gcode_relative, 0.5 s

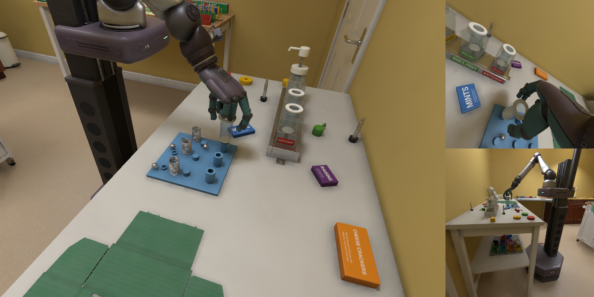R 468 -208 966, 0 0 -100, 98 -21 0, 61, tips 15 9 124, 24 84 125, 7 85 125, -10 40 66, -21 39 60. Base. Camera 582 -708 1289, -18 76 -63, 96 28 7

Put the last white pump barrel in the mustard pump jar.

G91 G1 X0.2 Y1.5 Z-0.5 A0.0 B0.0 C0.0 S60.6
